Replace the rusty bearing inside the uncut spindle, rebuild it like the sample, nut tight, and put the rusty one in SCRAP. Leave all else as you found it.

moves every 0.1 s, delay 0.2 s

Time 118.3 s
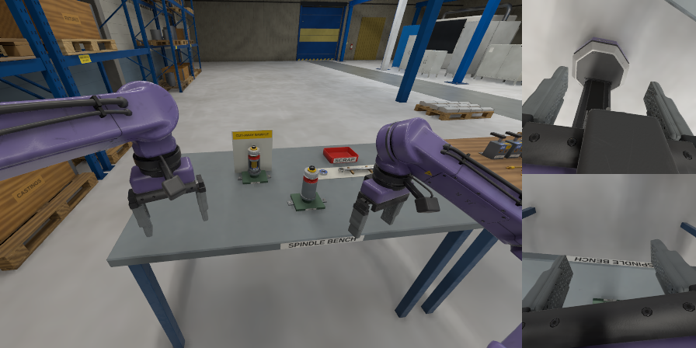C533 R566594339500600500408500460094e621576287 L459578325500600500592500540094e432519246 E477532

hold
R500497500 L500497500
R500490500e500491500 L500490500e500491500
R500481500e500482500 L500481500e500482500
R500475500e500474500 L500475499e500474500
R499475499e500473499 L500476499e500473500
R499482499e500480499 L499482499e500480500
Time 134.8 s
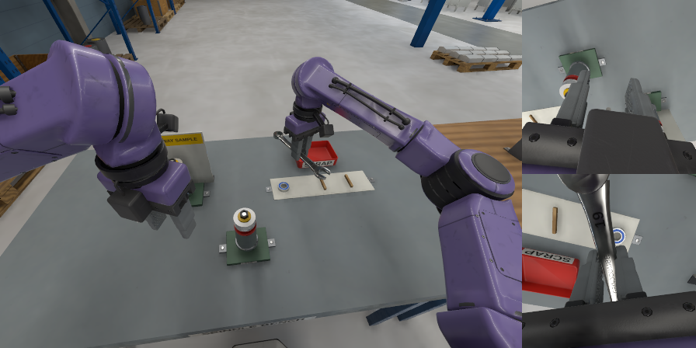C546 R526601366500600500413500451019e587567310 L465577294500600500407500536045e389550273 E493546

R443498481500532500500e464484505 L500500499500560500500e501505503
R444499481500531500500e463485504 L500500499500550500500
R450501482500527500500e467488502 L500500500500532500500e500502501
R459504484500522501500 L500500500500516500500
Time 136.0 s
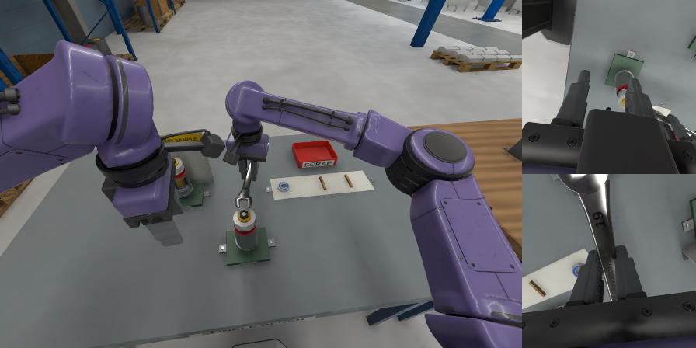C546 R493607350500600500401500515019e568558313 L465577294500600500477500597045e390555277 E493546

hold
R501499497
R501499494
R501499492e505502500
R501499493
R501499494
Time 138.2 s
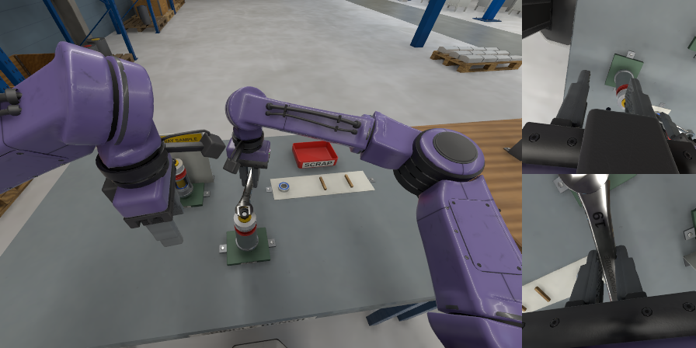C546 R494607344500600500401500516019e571558312 L465577294500600500477500597045e391555277 E493546

R490499499500486500500
R487499500500483500500e488508503
R485498499501480501500
R485498498501480501500
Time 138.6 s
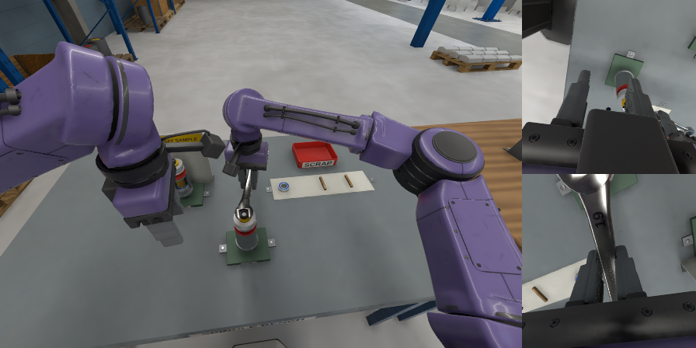C546 R492607343501600499400501510019e570558312 L465577294500600500477500597045e390555277 E493546

R485498497501480501500
R485499496500480501500
R486499496499480501500e488508502
R486499495500481501500e489509502
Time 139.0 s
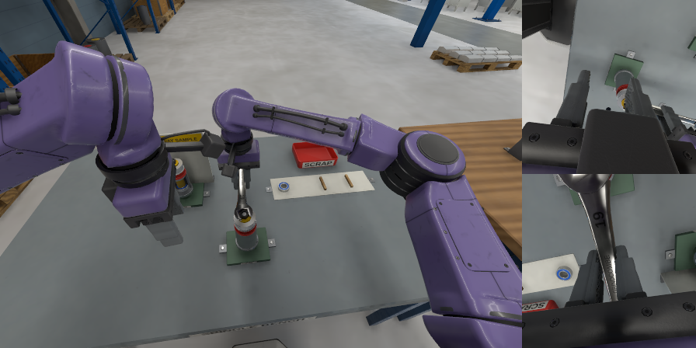C546 R487607343501600500401501489019e566560313 L465577294500600500477500597045e390555277 E493546

R487499494500481501500e489509502
R488499494499482501500e490507501
R489500494499484500500e491506500
R492500495499487500500
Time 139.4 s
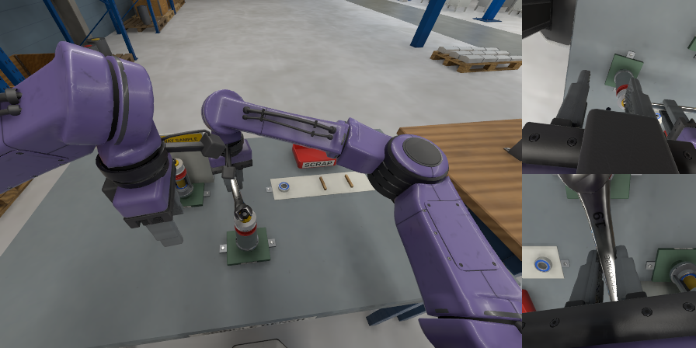C546 R482607341500600501406500467019e561562314 L465577294500600500477500597045e391555277 E493546

R495500496500491500500
hold
hold
hold
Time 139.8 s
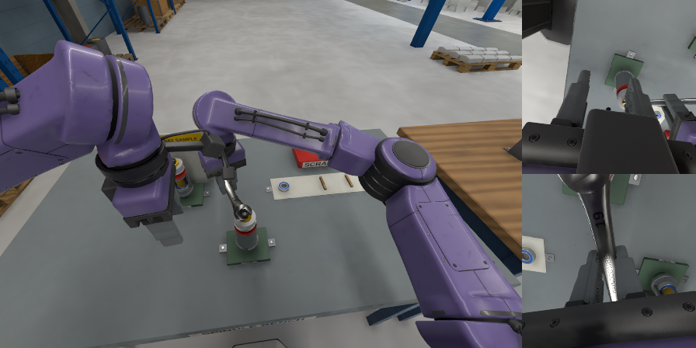C546 R479607339500600500412500452019e558563314 L465577294500600500477500597045e391555277 E493546

R497499505
R494498509500501500500
R489494514
R488490516
